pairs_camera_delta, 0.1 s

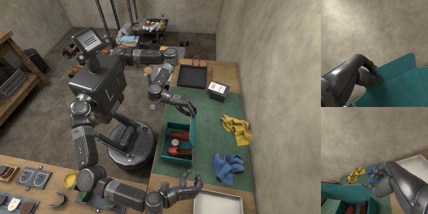R 149 303 713, 39 -44 80, 91 31 -27, 19, tips 15 30 123, 21 64 125, 4 65 125, -13 66 121, -27 68 109. L 158 40 788, 63 70 33, -68 31 66, 0, tips 16 -42 122, 23 -55 126, 6 -53 125, -10 -43 56, -22 -42 51. Base. Camera 981, -5 -58 -81

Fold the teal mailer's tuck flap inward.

R: position x=+4 y=-1 z=+0 rotation rx=+0.3 ry=-0.1 rz=-0.3 grip=-10 thumb thumb_x=+1 thumb_y=+10 thumb_z=-2 index index_x=+0 index_y=-4 index_z=-1 middle middle_x=+0 middle_y=-2 middle_z=-1 ring ring_x=+0 ring_y=+0 ring_z=+0 little little_x=+0 little_y=+0 little_z=+0 | L: position x=-7 y=+12 z=+19 rotation rx=-1.3 ry=+8.4 rz=-5.8 thumb thumb_x=+0 thumb_y=-15 thumb_z=-6 index index_x=-2 index_y=+16 index_z=-6 middle middle_x=-1 middle_y=+10 middle_z=-5 ring ring_x=+0 ring_y=+0 ring_z=-1 little little_x=+1 little_y=+1 little_z=+0 | base forward=+0 left=+0 turn_left=+0.0
